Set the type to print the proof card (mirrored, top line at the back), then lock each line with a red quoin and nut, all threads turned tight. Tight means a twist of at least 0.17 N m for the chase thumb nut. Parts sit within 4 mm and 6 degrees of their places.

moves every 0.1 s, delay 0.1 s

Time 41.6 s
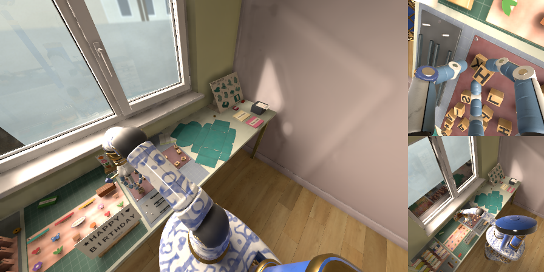C544 R408681336523590464452543576034t500476647i522512647m478512647e445575319 E454544

R564499484500553500500
R564500484500553500500
R561500485499551500500m503500499
R556501486499546500500i496500499
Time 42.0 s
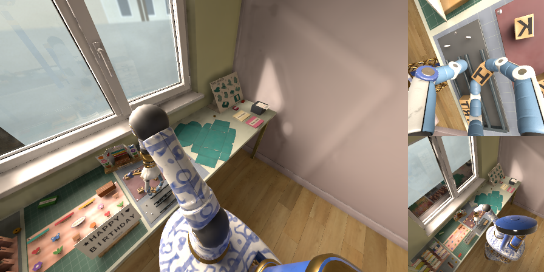C544 R433681329491590458519543588032t500476647i522511647m479511646e465556318 E454544

R543502489499535499500
R528503492499523499500
R513503496500511499500
R504502499m504501500
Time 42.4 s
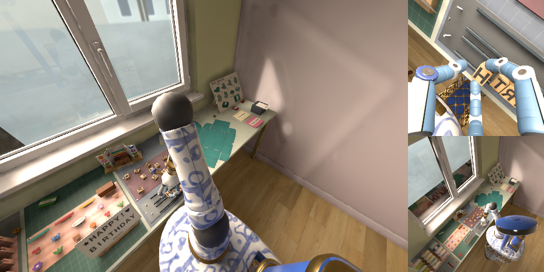C544 R451681325470590468562544565032t500476647i522512647m479511646e480549316 E454544

Ri496499499
hold
R500500500i495499499
hold
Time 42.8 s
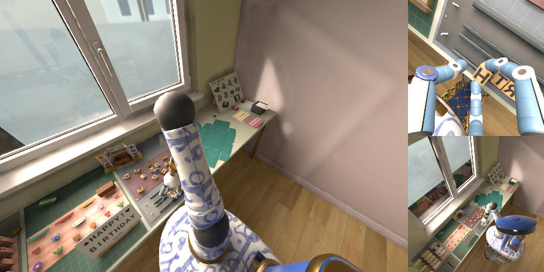C544 R452682324470590469564543564033t500476647i521512647m479513647e481549316 E454544

hold
R500501500m505499498
R500503500500501500500
R500505501i495500499
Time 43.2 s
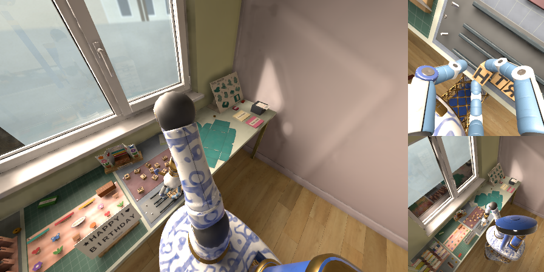C544 R452682324470590469564543564033t500476647i521512647m478513647e481549316 E454544

R500507501m505499498
R500508501
R501509501
R502508502
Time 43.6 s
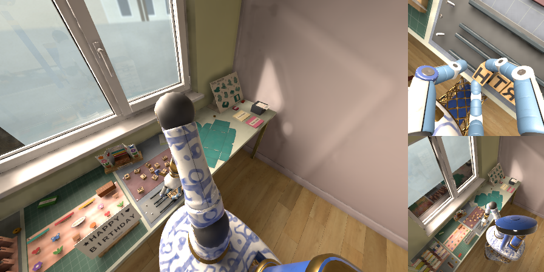C544 R452685325470590470564543563032t500476647i521512647m479512647e480551319 E454544

R503507503i494499498
R502505502m505499499
R501503501t500497500i496501498m503500499
Rt500494500i500503498m500502499
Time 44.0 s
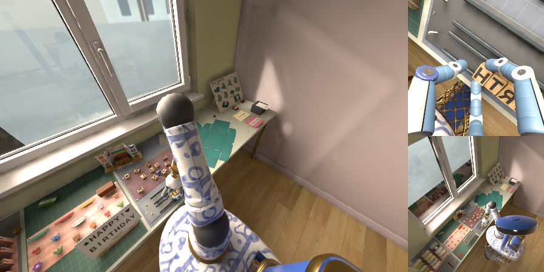C544 R453688325470590470564543563032t500476647i521512647m479512647e480553322 E454544

Ri501503498m499503499
Ri501503499m499503499
Ri502502499m499502499
Ri502501500m498501499
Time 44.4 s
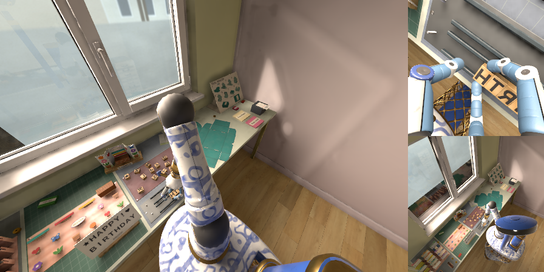C544 R453689326470590470564543563040t500471647i522515645m477515646e480553323 E454544

Ri503499501m498500501
hold
Rm499499501
hold
R500499500m499500500
R500495500
R500491500
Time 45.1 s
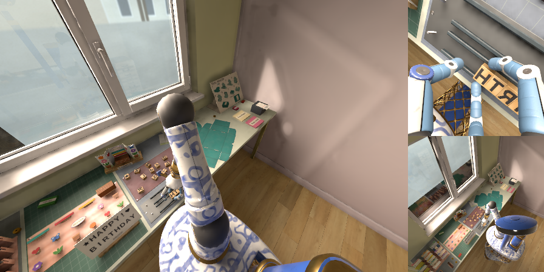C544 R453688326470590470564543563043t500471647i526515646m475515646e480553322 E454544

R500487501499499500500
R498485505499496500500
R493489517500488501500
R488495531500479501500
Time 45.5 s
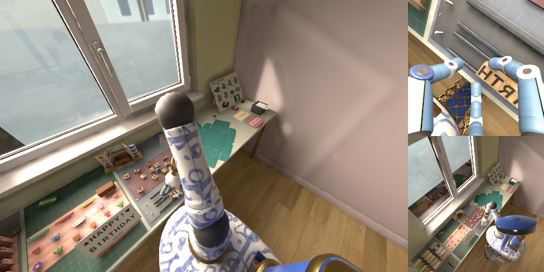C544 R453683327470590468563543565043t500471647i526515646m474515646e480550318 E454544

R484499546500469500500
R480500556500462499500
R478500561500459499500
R478500563501458500500
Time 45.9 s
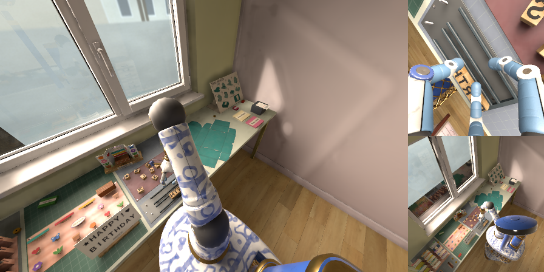C544 R447682345486590458529544585043t500471647i526515646m474515646e472559326 E454544

R478500563501458501500
R477500562501458501500
R478501559501460501500
R481501553501465500500
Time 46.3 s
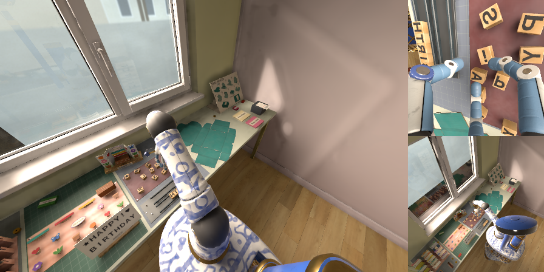C544 R439682372513590458473544586043t500471647i526515646m474515646e461579338 E454544

R487503537501475500500
R492504521501485501500
R496504509
R498504503
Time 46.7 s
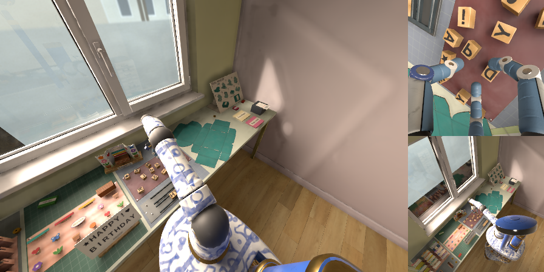C544 R434683389528590467443544569043t500471647i526515646m474515646e456600343 E454544

R499503501500500500500
hold
hold
hold
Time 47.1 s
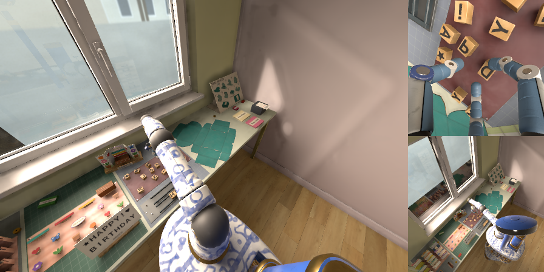C544 R433684390529590467442544568043t500471647i526515646m474515646e456602344 E454544

R500502499
R500504500
R500507500
R500509500500499500500
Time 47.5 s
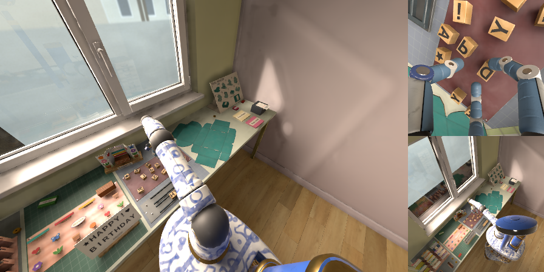C544 R433685390529590467442544568043t500471647i526515646m474515646e456602344 E454544

R500509500
R500509500t500503500i498499500m502499500
R500506500t500505500i496498500m504498500
Rt500505500
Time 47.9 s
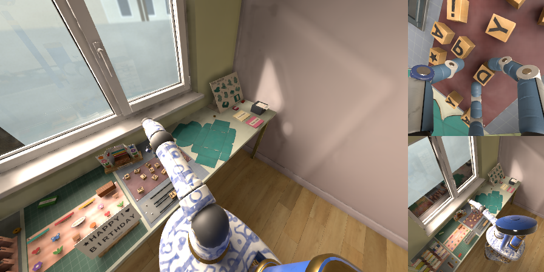C544 R433689389529590467441544568041t500472647i525514646m475515646e455605344 E454544

R500500500i496498500m504498500
Rt500507498i492495497m508495497
R500500500t500514494i482490491m518489491
Rt500517492i478488488m522487488
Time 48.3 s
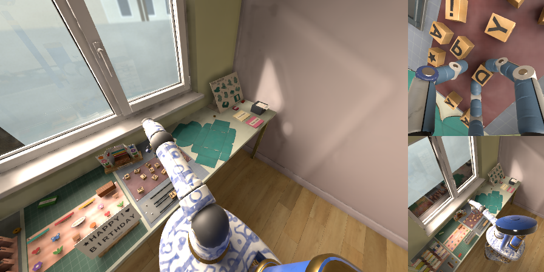C544 R433690390529590467441544568030t500479645i521511646m479511646e455605344 E454544

Rt500494502i500503501m500503501
R500499500t500487506i501506503m499505503
R500495500t500486506i501506503m499506503
R500490500t500495502i499505502m501505501
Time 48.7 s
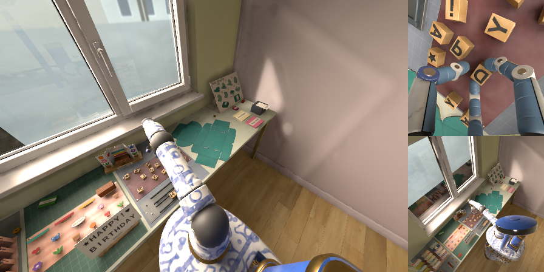C544 R433689390529590467441544568032t500478646i522511647m478510647e455605344 E454544

R500485500t500499500m502504500
R501482499500501500500t500501499
R501484496500503500500i498500499m502501499
R503488489500506500500m502499499
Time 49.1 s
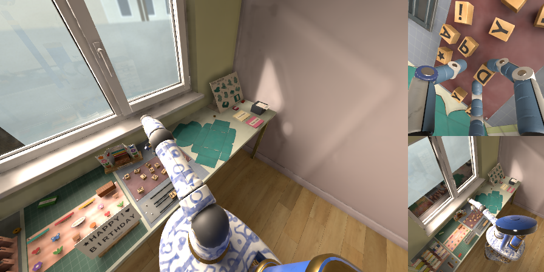C544 R433683389528590467442543569036t500476647i522515648m478515648e456601344 E454544

R506493475500515500500i497499498
R511497459500525500500i497498498m503498498
R514499446500533500500m503498498
R516499438499538500500i497498498m503498498e516445474
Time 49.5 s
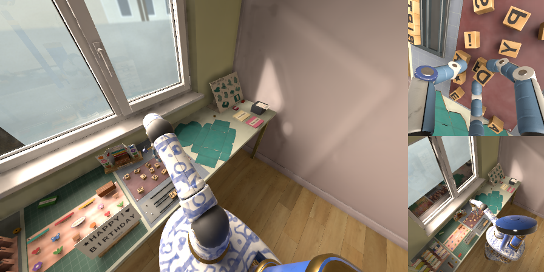C544 R436681376518590461463543582034t500476646i522514647m478514647e459586340 E454544

R516499434499540501500i497498499m503498499
R516499434499541500500
R517500435499541500500
R516500437499540500500i496499499m504499499
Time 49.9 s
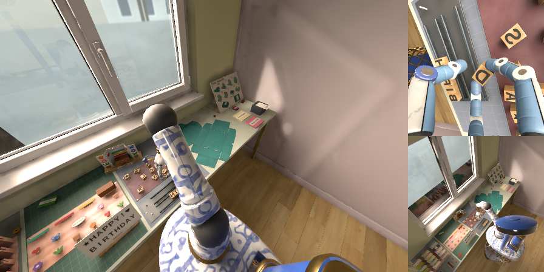C544 R442681348493590458515543589033t500476646i522512647m478512646e466564328 E454544

R515500440499537500500
R514501447499533500500m504499499
R511502462499524500500
R507503478499514500500
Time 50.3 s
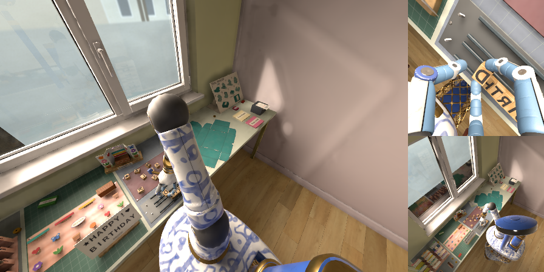C544 R447681324472590467558543569033t500476646i521512647m479512646e477550316 E454544

R503503490500506500500
R500502497500502500500i495499498
Rm505499499
hold
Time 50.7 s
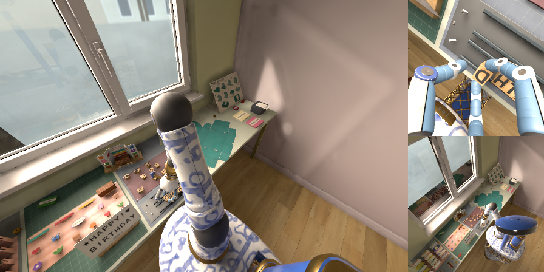C544 R448682320469590470564543563033t500476646i521512646m479512647e479548314 E454544

Ri495499499
hold
hold
R500501500
